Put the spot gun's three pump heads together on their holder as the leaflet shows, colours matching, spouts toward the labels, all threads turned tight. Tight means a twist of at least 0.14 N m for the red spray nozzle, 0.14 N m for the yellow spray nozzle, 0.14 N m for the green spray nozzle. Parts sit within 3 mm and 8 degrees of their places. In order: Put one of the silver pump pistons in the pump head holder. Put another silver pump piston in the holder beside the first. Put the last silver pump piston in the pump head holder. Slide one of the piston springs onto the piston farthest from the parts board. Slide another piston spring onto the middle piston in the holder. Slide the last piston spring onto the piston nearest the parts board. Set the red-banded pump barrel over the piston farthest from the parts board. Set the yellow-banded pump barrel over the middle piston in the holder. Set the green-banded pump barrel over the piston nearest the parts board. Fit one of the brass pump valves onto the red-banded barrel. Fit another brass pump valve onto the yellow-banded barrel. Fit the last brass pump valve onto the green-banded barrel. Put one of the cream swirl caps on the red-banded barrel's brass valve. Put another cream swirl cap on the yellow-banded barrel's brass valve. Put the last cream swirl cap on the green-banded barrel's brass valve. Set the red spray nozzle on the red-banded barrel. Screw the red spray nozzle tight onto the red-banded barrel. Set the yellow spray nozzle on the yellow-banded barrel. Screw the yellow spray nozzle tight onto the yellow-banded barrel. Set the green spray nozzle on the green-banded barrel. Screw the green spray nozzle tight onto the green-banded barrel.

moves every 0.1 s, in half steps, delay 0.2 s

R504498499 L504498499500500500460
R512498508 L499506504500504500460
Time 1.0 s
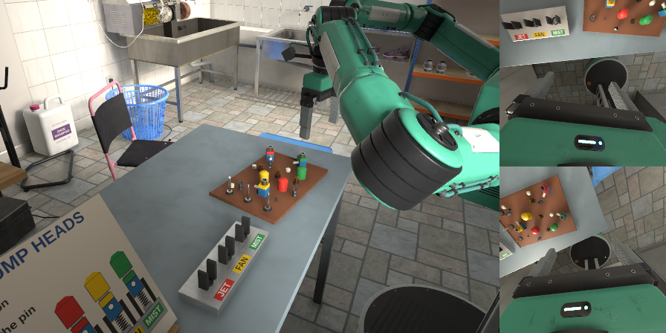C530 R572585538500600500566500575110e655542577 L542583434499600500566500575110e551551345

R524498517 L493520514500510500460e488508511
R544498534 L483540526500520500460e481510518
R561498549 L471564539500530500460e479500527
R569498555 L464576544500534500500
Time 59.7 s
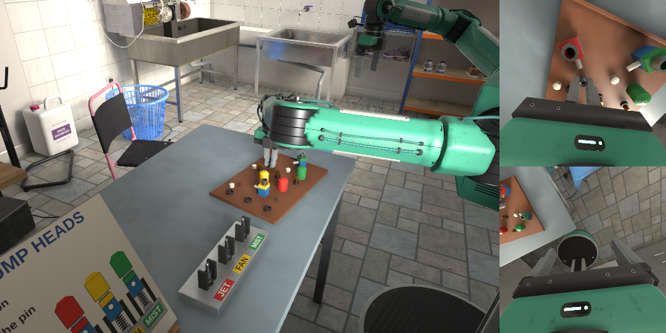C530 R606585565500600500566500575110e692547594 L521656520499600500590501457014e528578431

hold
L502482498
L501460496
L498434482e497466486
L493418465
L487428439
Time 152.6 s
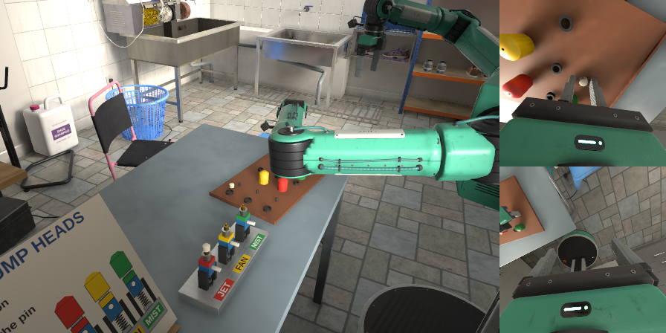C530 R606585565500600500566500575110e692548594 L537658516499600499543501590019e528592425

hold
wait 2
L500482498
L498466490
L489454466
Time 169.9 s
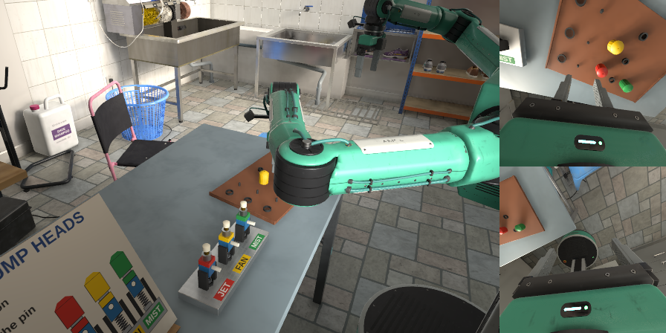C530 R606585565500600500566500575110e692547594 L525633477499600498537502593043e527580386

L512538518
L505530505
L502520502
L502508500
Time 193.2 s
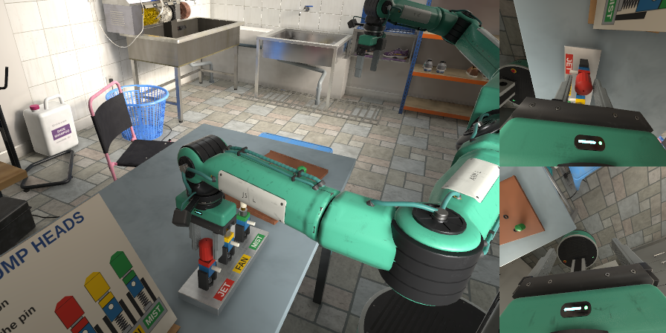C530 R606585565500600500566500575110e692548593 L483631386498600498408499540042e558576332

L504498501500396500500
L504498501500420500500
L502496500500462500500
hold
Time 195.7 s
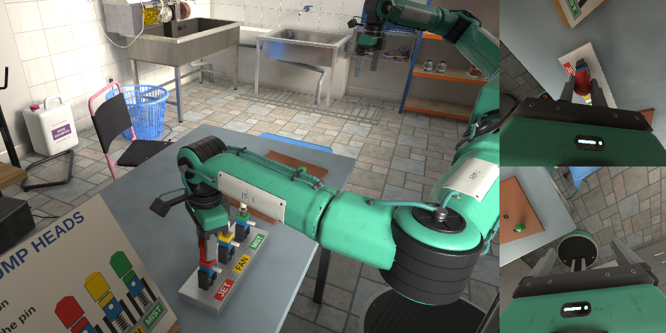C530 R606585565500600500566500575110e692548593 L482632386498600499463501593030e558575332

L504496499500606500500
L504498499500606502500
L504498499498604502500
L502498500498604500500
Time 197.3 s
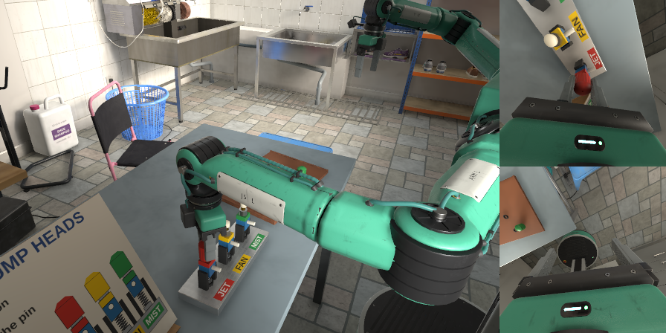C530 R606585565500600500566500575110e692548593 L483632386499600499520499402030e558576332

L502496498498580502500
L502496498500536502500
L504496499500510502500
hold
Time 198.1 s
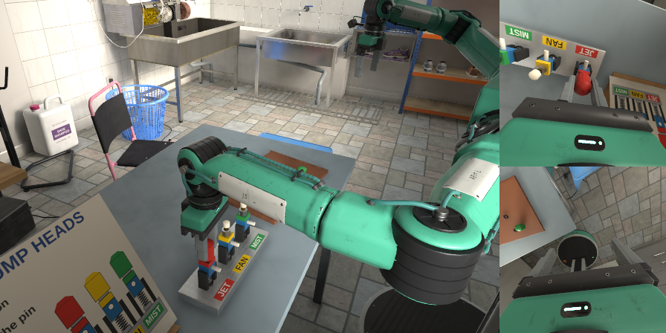C530 R606585565500600500566500575110e692548593 L483632386498600499463498407030e558575332

hold
L502496500500486500500
L502496500500446500500
L504498501502410500500
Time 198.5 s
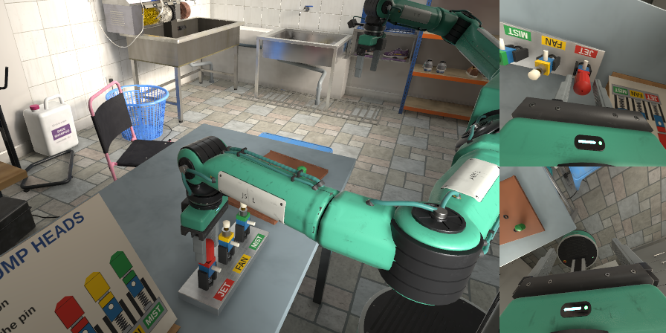C530 R606585565500600500566500575110e692548593 L483632386498600498465498406042e558576332

L504498501502396500500
L502496500500396500500
L502496500500396500500
L502498500500396500500
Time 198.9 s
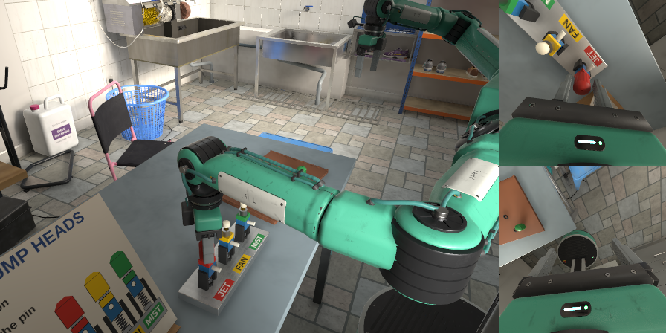C530 R606585565500600500566500575110e692548593 L483632386498600499531499405042e558575332

L504498499500396498500
L504498499500394498500
L502498502500394500500
L502498502500396500500
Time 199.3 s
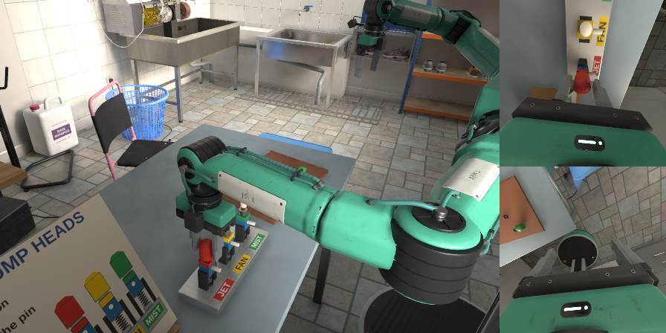C530 R606585565500600500566500575110e692548593 L483632386499600498590501456042e558575332

L504496499500396500500
L504496499500394500500
L502496500502396500500
L502498502502396500500
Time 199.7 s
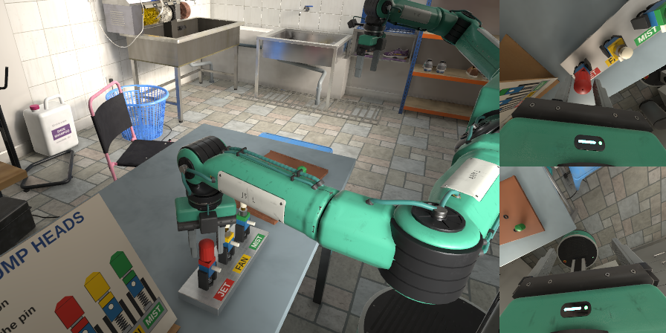C530 R606585565500600500566500575110e692548593 L483632386498600498594502534042e558575332

L502498500500396500500
L502498500500394500500
L504498499500396500500
L504496499500396500500
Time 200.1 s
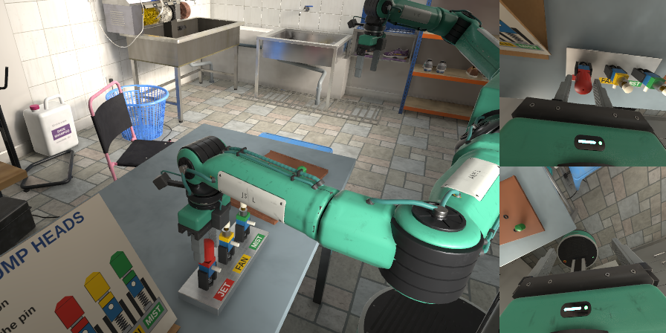C530 R606585565500600500566500575110e692548593 L482632386498600498540502592042e558575332

L502496502502396500500
L502498502502394500500
L502498500500396500500
L504496499500396500500
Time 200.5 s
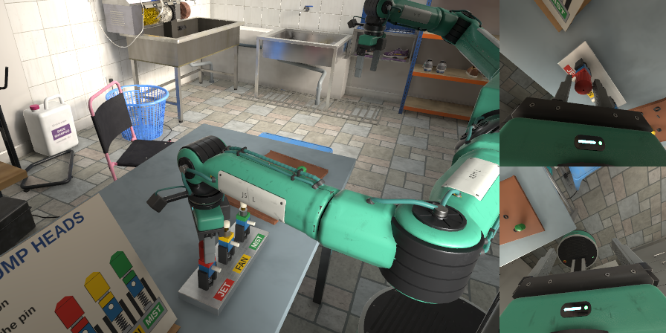C530 R606585565500600500566500575110e692548593 L482632386498600499461501592042e558575332

L504496499502396500500
L502496500502396500500
L502498500500394500500
L502498502500394500500
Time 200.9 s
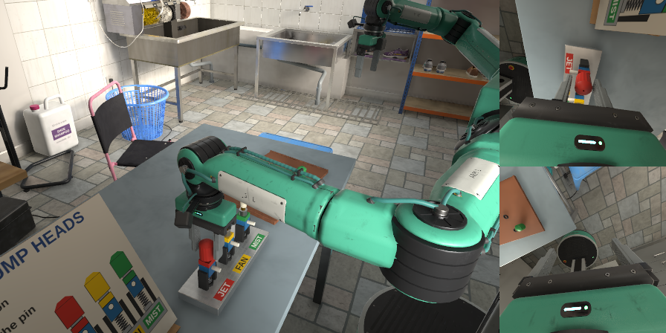C530 R606585565500600500566500575110e692548593 L482632386498600499407499537042e558575332

L504498501500396500500
L504498499500410500500
L502498500500450500500
L502498500500484500500
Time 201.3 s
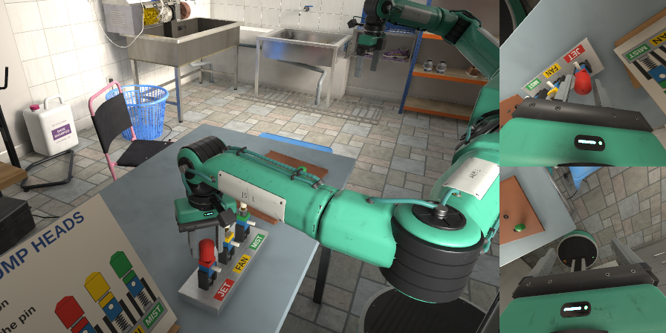C530 R606585565500600500566500575110e692548593 L482632386498600498412498452042e558575332

hold
L504496499500502500482
hold
hold
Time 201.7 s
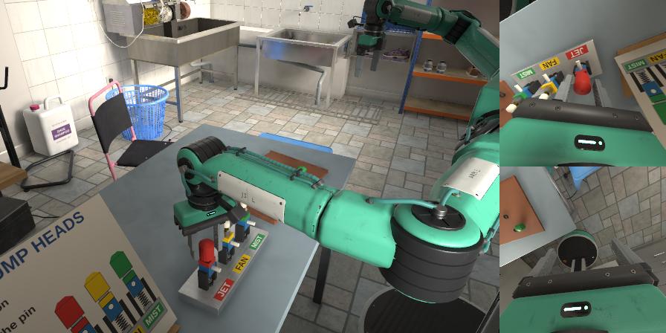C530 R606585565500600500566500575110e692548593 L482632386498600498416498446042e558575332

hold
hold
hold
L502498502500512500500
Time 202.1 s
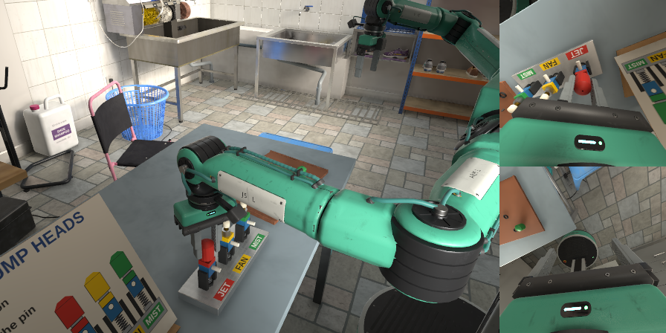C530 R606585565500600500566500575110e692548593 L482632386498600498415498447030e558575332

L502498502500550500500
L502498500500584502500
L504498499500598502500
L504498501500598500500
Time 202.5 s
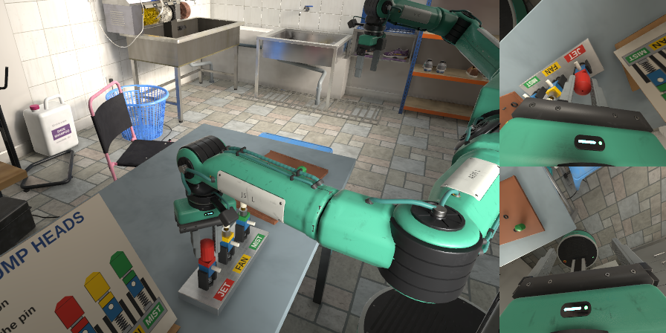C530 R606585565500600500566500575110e692548593 L482632386498600498404498471030e558575332

L502498502500598500500
L502498502500598500500
L504498501500600500500
L504498501500600500500
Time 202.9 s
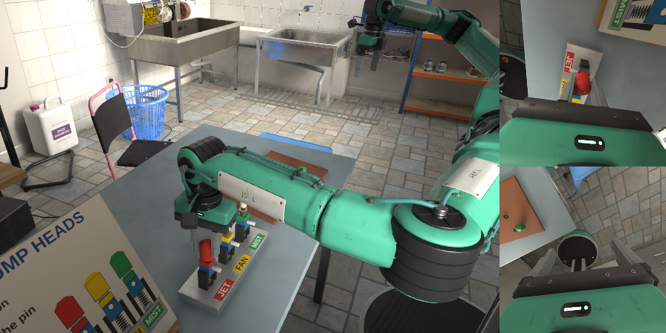C530 R606585565500600500566500575110e692548593 L482632386498600498410499544030e558575332

L504498499500598500500
L504498499500600500500
L504498499500598500500
L504498499498598500500
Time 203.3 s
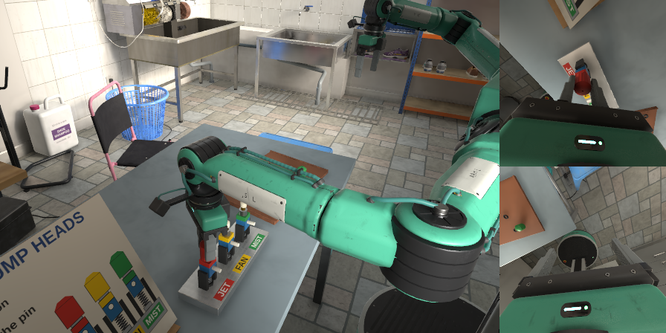C530 R606585565500600500566500575110e692548593 L482632386498600499466501594030e558574332

L504498499498598500500
L504498499498598500500
L504498499498598500500
L504498499498600500500
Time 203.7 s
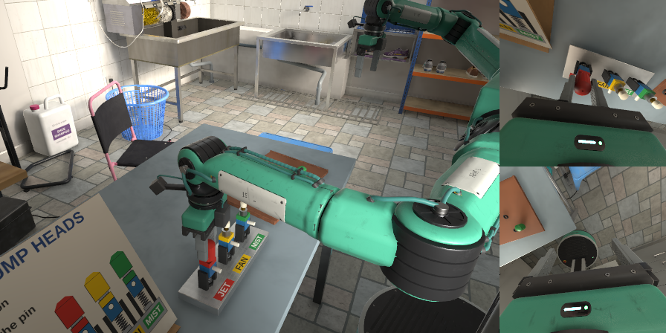C530 R606585565500600500566500575110e692548593 L482632386498600499540502592030e558574332

L502498498498600500500
L502498498498598500500e494514501
L502498498498598500500
L502498498498598502500
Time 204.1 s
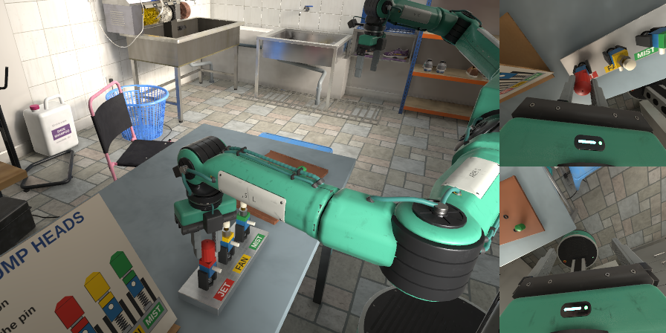C530 R606585565500600500566500575110e692548593 L483632386498600499592502538030e558574332

L502498498498598502500
L502498498498590502500
L502498498498566502500
L502498498498544502500
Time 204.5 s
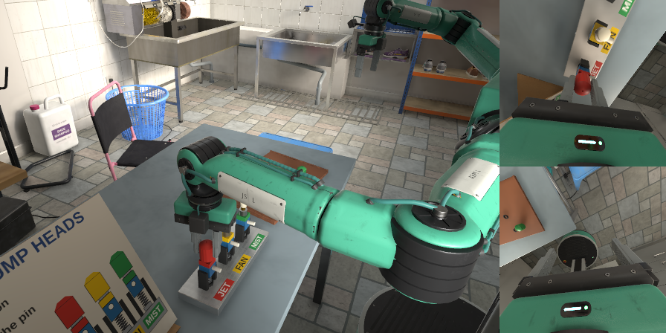C530 R606585565500600500566500575110e692548593 L483632386499600499594501466030e558575332

L502498498498534502500
L502498498498532500500
L502498498498524500500
L502498500500514502500
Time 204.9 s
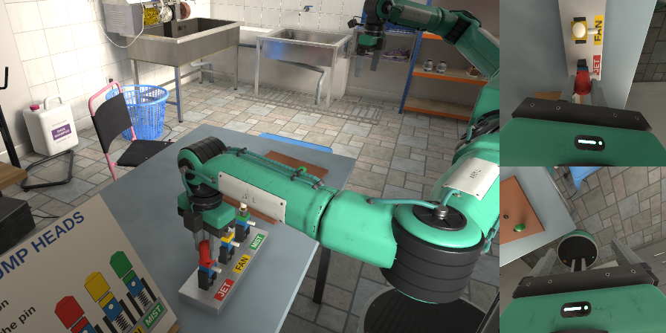C530 R606585565500600500566500575110e692548593 L483632386498600499577500436030e558575332

L502498500500496500500
hold
hold
hold
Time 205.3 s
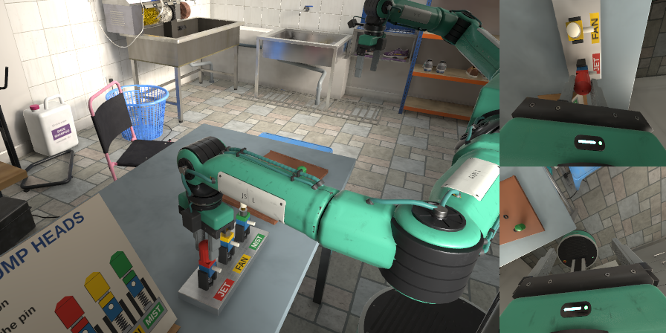C530 R606585565500600500566500575110e692548593 L482632386499600499574500432030e558575332

hold
L504498499500500500511
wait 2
L502496502
hold
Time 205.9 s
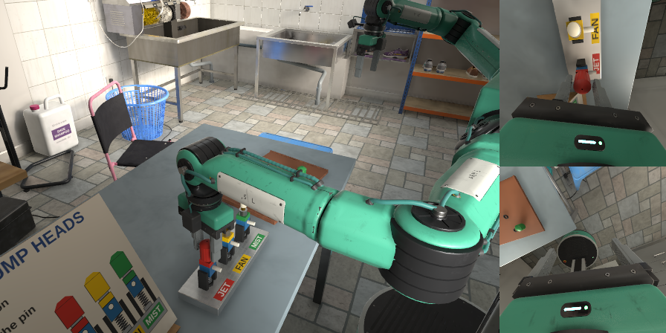C530 R606585565500600500566500575110e692548593 L483632386499600499574500432041e558575332

hold
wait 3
L502496502
hold
hold
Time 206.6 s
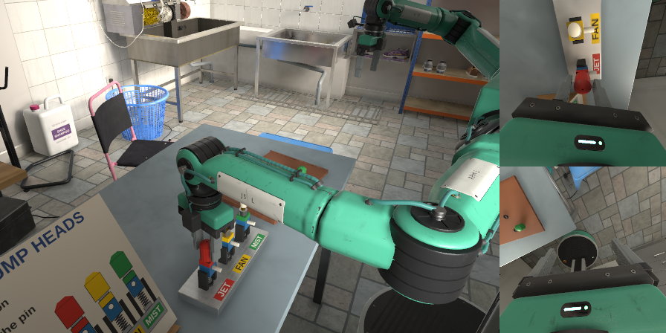C530 R606585565500600500566500575110e692548593 L483632386499600499574500432041e558575332

L502478502
L502460502
L505442503
L507434513
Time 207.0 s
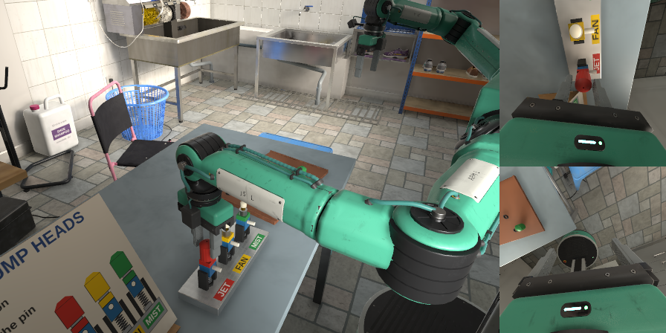C530 R606585565500600500566500575110e692548593 L482629386499600499574500432041e558576332

L518452545500490500500
L529484582500478500500
L532504597500474500500
L533510599500474498503
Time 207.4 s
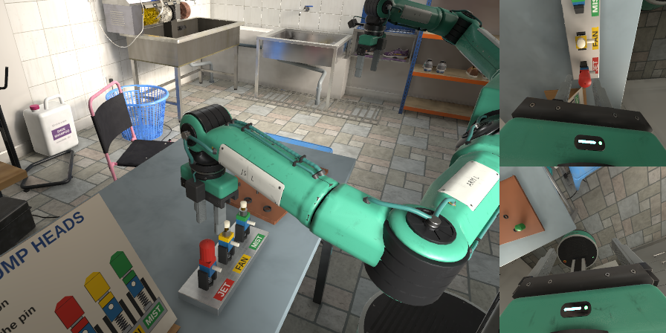C530 R606585565500600500566500575110e692548593 L485618394499600499578500437041e556579334

L533514599500474498500
L533514599500476500500
L535514599500476500500
L535514599500474500500e462528565
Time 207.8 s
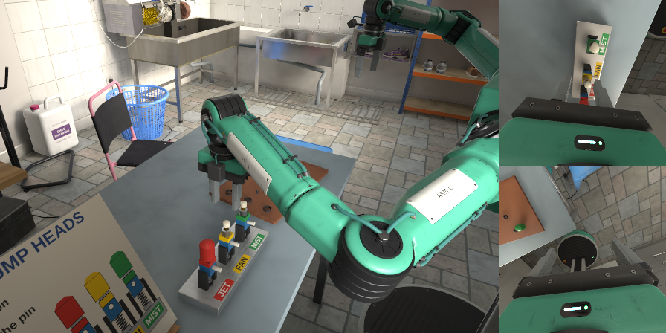C530 R606585565500600500566499575110e692548593 L492622419499600499590501456044e545594348

L533514599500474500500e464510563
L532512597500476500500e465506567
L535514599500476500500e468508570
L533514599502474500500e469502570
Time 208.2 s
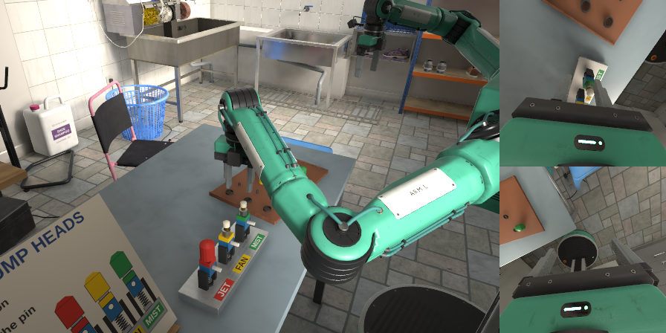C530 R606585565500600500566499575110e692548593 L498625438499600499596501473044e539598358

L533514599502474500500e471506577
L534514597500474500500e473502579
L534514597500474500500e477504584
L532514597500476502500e481510588
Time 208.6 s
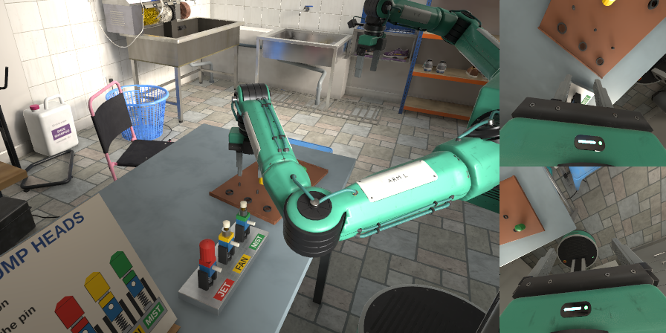C530 R606585565500600500566499575110e692548593 L505629461499600499600501492044e532599374

L533516599500476502500e483500587
L532516597502474500500e487498586
L529516590502474500500
L526522576500478500500
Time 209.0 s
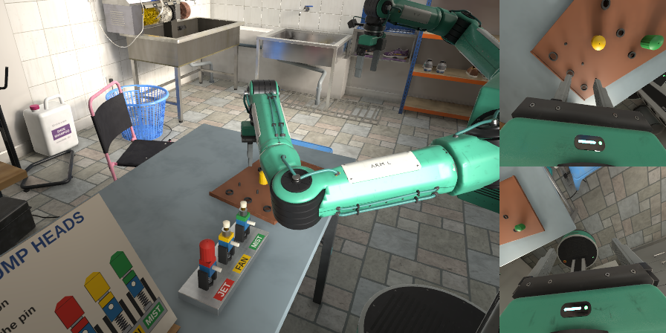C530 R606585565500600500566500575110e692548593 L511633483498600499599502512044e528599393

L519532551500488500500
L511540524502496502500
L504532507502498502500
L502520500
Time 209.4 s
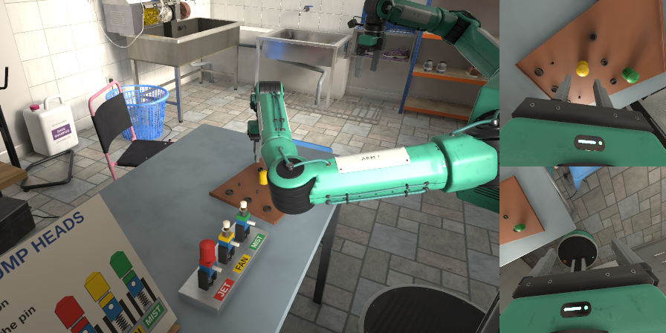C530 R606585566500600500566500575110e692548593 L516640497499600499597502525044e528602408

hold
L502502500
hold
hold
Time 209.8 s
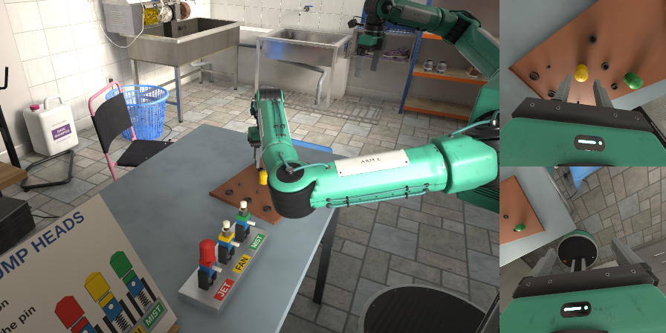C530 R606585565500600500566500575110e692548593 L516644498498600500597502525044e528605408

hold
hold
L500496498
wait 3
L499514496e504502499
L499530496e505508497
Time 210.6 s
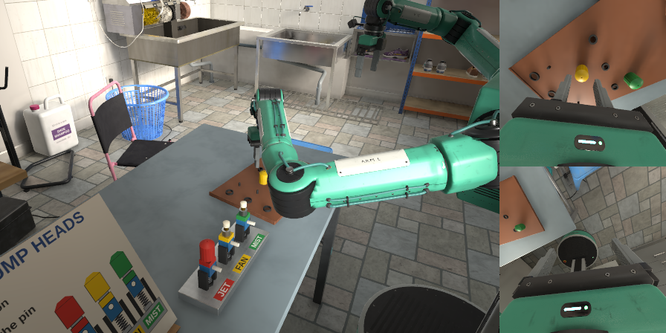C530 R606585565500600500566500575110e692548593 L515644498498600500597502525044e528605408

L499542496e506516499
L502548498e506522501
L502534500e505516503
L502520500e503508504
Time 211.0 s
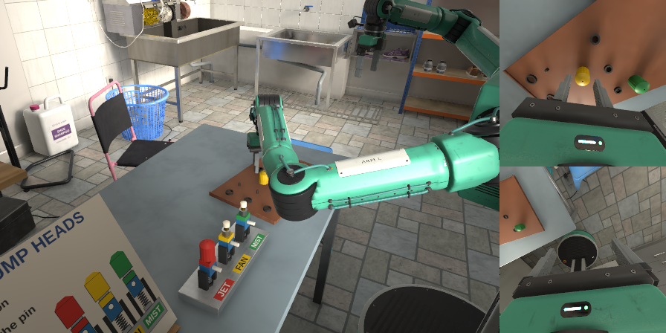C530 R606585565500600500566500575110e692548594 L515650497498600499597502525044e529607407

L502506500
L502502498
hold
L502500500500500500482
